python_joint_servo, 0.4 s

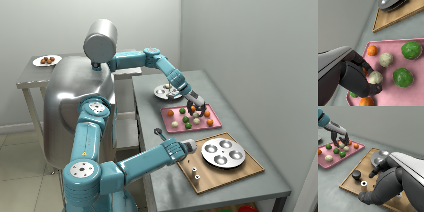R joints 84 99 -78 128 119 -38 11, 408 -277 80, -16 59 -79, 97 25 0, 26, tips 15 18 124, 15 76 126, 6 43 75. L joints 98 24 -89 104 50 -73 51, 567 33 26, 9 15 -98, -86 50 0, 17, tips 15 -24 124, 15 -68 125, 7 -44 73. Torso joints 195. Base. Camera 211 -1045 793, 13 83 -54, 99 -16 -2
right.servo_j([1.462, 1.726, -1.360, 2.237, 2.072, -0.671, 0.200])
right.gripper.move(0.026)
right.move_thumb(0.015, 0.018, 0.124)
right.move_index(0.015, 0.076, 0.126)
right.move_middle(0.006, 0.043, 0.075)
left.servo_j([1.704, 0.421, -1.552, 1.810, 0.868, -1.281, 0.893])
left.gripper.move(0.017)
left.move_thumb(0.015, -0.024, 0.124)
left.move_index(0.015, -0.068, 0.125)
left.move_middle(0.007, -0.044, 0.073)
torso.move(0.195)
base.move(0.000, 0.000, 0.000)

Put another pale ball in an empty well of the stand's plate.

right.move_thumb(0.016, 0.018, 0.124)
right.move_index(0.015, 0.075, 0.125)
left.servo_j([1.717, 0.422, -1.540, 1.815, 0.884, -1.293, 0.887])
left.gripper.move(0.001)
left.move_thumb(0.016, -0.031, 0.124)
left.move_index(0.016, -0.062, 0.124)
left.move_middle(0.007, -0.044, 0.069)
